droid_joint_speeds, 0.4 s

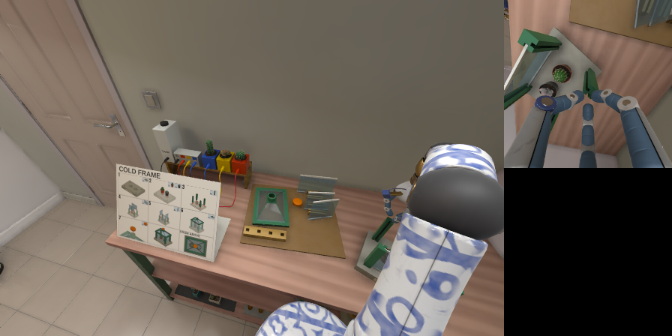R joints 12 29 -19 84 10 69 -19, 518 -209 187, -1 0 -100, 98 -21 -1, 14, tips 0 -16 147, 13 7 147, -13 8 147. Torso joints 508. Base. Camera 23 172 722, 74 19 -64, 25 -97 0

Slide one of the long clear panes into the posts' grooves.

[-0.02, 0.04, -0.02, -0.06, 0.02, 0.02, 0.01, 0.90, 0.000, 0.000, 0.000, 0.000, 0.000, 0.000, 0.000, 0.000, 0.000, 0.000, 0.000, 0.000, 0.000]
